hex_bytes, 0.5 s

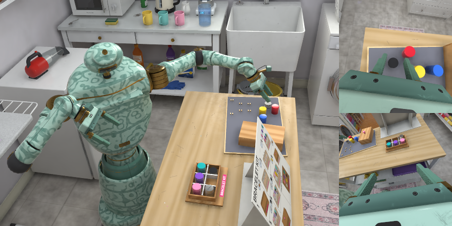R -309 911 1082, 77 62 -14, -21 4 -98, 110. L 422 1080 1491, 57 79 -24, -39 1 -92, 46. Base. Camera 2013, -5 61 79, 100 8 0

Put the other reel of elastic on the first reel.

8008008008008008000006F280294F80080080094A800800800
